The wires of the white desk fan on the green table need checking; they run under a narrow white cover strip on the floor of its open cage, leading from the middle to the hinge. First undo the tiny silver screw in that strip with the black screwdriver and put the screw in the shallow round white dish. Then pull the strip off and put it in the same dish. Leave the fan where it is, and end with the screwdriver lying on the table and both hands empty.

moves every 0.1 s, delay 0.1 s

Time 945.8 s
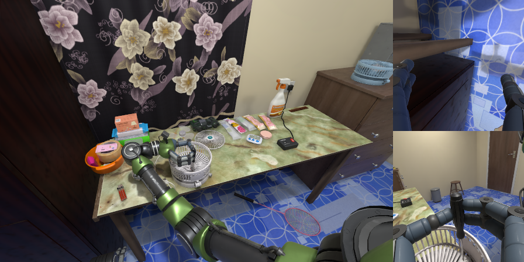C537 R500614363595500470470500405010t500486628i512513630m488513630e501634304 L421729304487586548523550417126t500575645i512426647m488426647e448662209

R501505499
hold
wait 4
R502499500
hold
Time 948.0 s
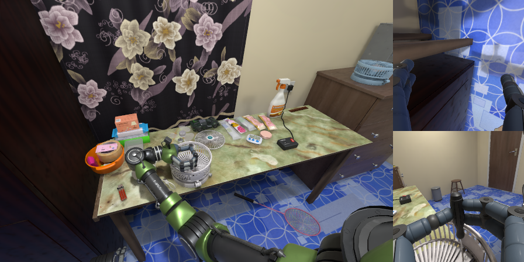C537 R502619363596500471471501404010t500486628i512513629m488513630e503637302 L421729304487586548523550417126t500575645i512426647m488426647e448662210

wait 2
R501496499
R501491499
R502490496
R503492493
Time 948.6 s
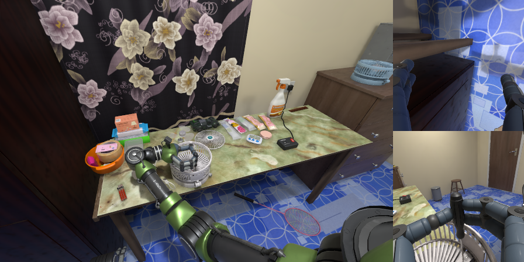C537 R502619363596500471471500404010t500486628i512513629m488513630e503637303 L421729304487587548523550417126t500575645i512426647m488426647e448662210

R503497493
R502501495500500499500
R501503498
R501504499
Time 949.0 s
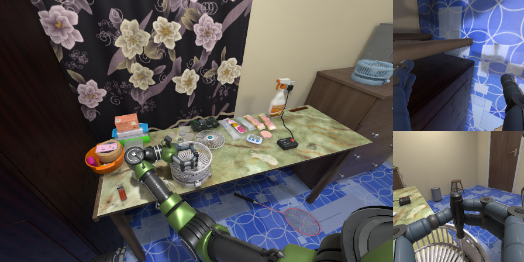C537 R502617361596500471471500404010t500486628i512513629m488513630e503638302 L421729304487586548523550417126t500575645i512426647m488426647e448662209

R501503499
R501503499
R501502499500495500500
R501501499500489500500
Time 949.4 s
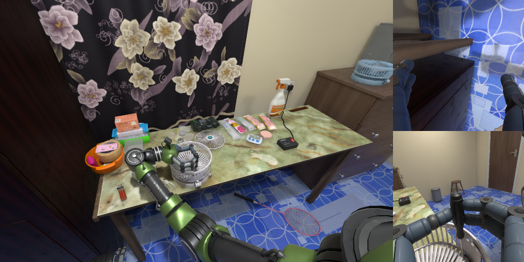C537 R502618361596500471471501404010t500486628i512513629m488513630e504638301 L421729304487586548523550417126t500575645i512426647m488426647e448662209

R501501499500481500500
R502501499500474500500
R502501499500469500500
R502501499500466500500
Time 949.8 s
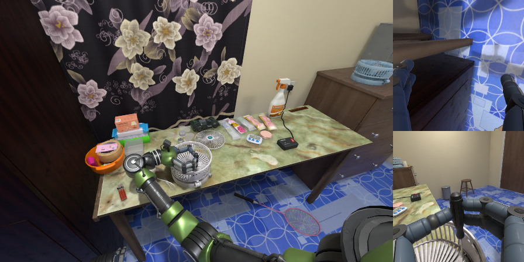C537 R502618361599500487487501401010t500485628i512512629m488513629e506643295 L421729304487586548523550417126t500575645i512426647m488426647e448662210

R501501499500466500500
R501502499500466499500
R501502499500466499500
R502502499500465499500t500514491m500489495
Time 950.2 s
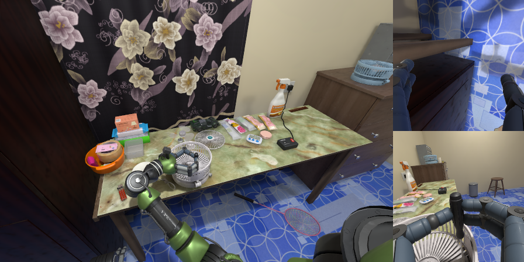C537 R500617364597500524524501403010t500485629i512512629m488512629e512651285 L418727306487586548522550416126t500575645i512426647m488426647e445661212

R502502499500465500500
R502502499500465500500
R502501499500466500500
R501501499500466499500
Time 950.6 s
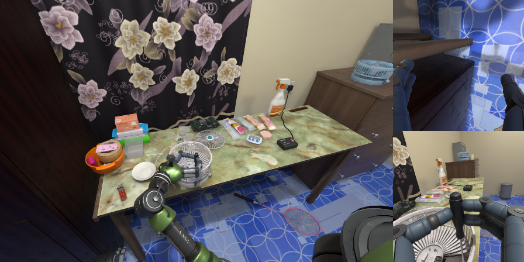C537 R500617365581500558558500419010t500485629i512512629m488512629e526658273 L418727307487586548522550416126t500575645i512426647m488426647e445661212

R501501499500465499500
R502502499500465500500
R502502499500466500500
R502502499500468500500
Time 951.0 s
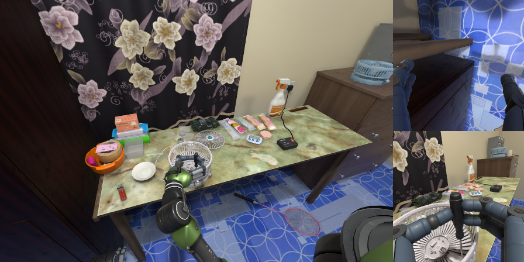C537 R499617366554500584584499446010t500485629i512512629m488512629e541662262 L418727307487586548522550416126t500575645i512426647m488426647e445661212

R501501498501471500500t500515490i500490495
R501501498501474500500
R501501499501477501500
R502501499500479501500
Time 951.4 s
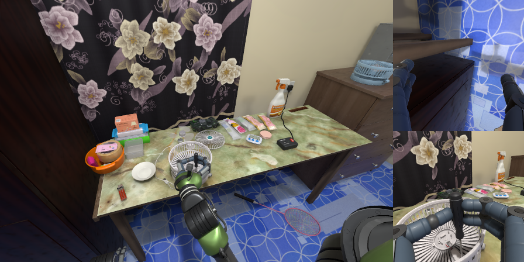C537 R499617366523500597597499477010t500485629i512512629m488512629e551662252 L418727307487586549522550416126t500575645i512426647m488426647e444661212

R502501499500480500500
R501502500500480500500
R501502500500478500500
R501502500500477500500
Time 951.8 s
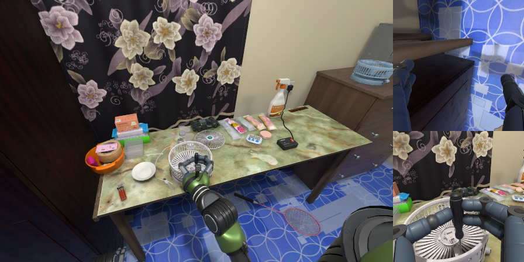C537 R498617366501500600600499499010t500485629i512512629m488512629e553661246 L418727307487586548522550416126t500575645i512426647m488426647e444661212

R500502500500473500500m500490496
R500501500501470500500
R500501500501468501500
R501501500501466501500
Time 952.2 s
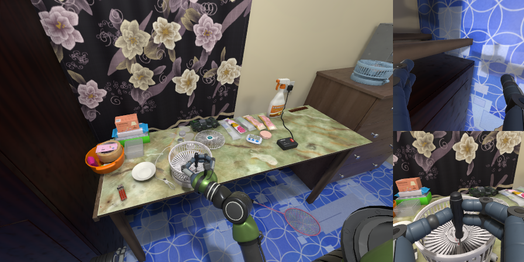C537 R498617366473501596596499527010t500485629i512512629m488512629e549661246 L418727307487586549522550416126t500575645i512426647m488426647e444661212

R501501500501466501500
R501501500501465500500
R501501500501465500500
R502501500500465500500
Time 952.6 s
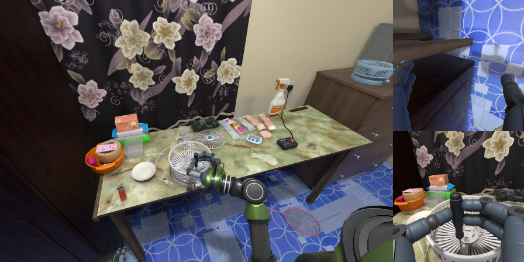C537 R497617366440500580580500560010t500485629i512512629m488512629e546662258 L418727307487586548522550416126t500575645i512426647m488426647e444661212

R502501500500465500500
R502501501500466500500t500516489i500490496
R502501501500471500500
R501501500500478500500
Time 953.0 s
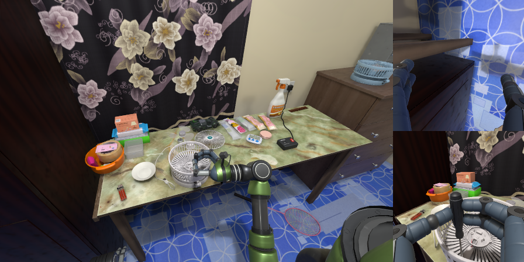C537 R498620362415500552552500585010t500485629i512512629m488512629e549663274 L420730304487586548522550416126t500575645i512426647m488426647e446664209

R501501500500486499500
R501501499
hold
R501501499500499500500
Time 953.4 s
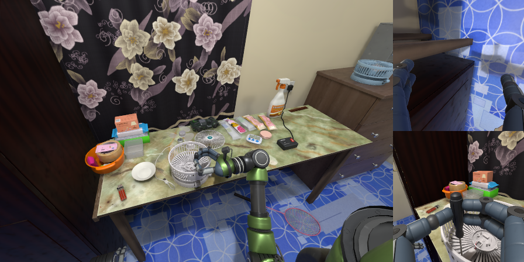C537 R498620362406500534534500594010t500486628i512513629m488512630e550661284 L420730304487586548522550416126t500575645i512426647m488426647e446664209

hold
hold
R500497500
R499494500500501500500
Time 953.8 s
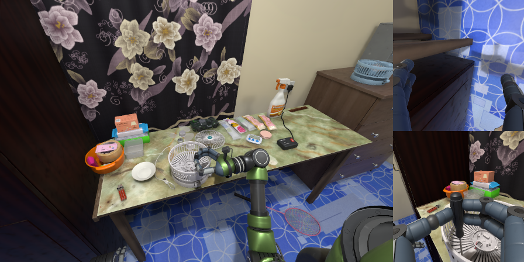C537 R498620362406500533533500594010t500486628i512513629m488513630e551660284 L420730304487586548522550416126t500575645i512426647m488426647e446664209

R496493502500505500500
R494494504500512500500
R494497503500524500500
R496499502500536500500t500514490i500488493m500488493
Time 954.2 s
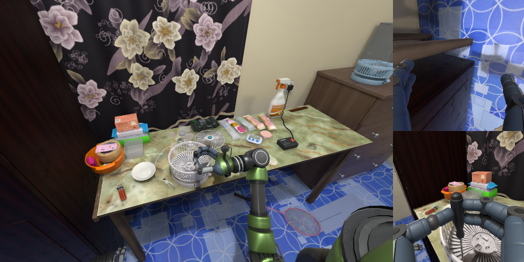C536 R498612366407500536536500593009t500486628i512513630m488513631e553655287 L422725305486587548524550417126t500575645i512426647m488426647e450658211

R498500499501545500500
R500499498501550500500t500513492m500488493
R501498497501551500500t500510494i500490494m500490494
R503498497501550500500t500507497i500492496m500492496
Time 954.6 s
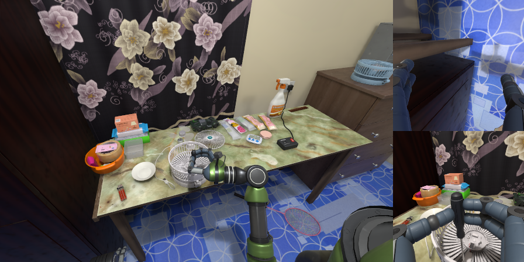C536 R497613368431501573573500569009t500487627i512513630m488513631e551659267 L422725305486586548524550417126t500575645i512426647m488426647e450658211

R503497496502545500500t500505498i500494497m500494497
R503497496502539501500t500502500i500496498m500496498
R501496496502534501500t500501500i500498498m500498498
R500496496502531501500
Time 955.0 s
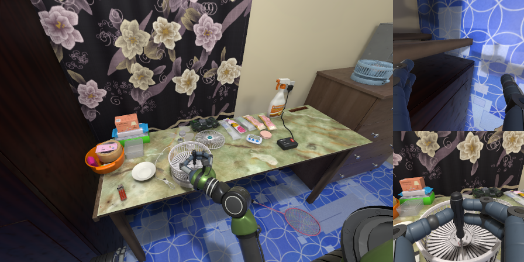C537 R496616368479502598598499521011t500485628i512513631m488513631e549662249 L418727307487586548522550416126t500575645i512426647m488426647e444661212

R499496496502529500500i500498499
R499497497502529500500m500498499
R500497498502530500500i500499500
R500497499501533500500
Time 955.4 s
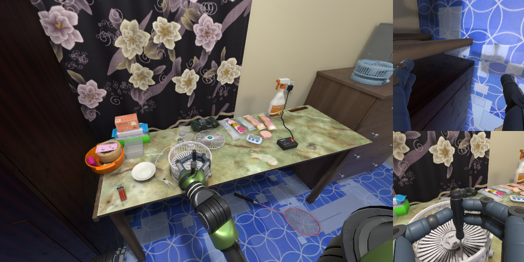C537 R498619365512501599599499488012t500485629i512513630m488514631e552665249 L420730304487586548522550416126t500575645i512426647m488426647e446664209

R501497498501538501500
R501497498501543501500
R501497497502548501500
R500497497502552501500
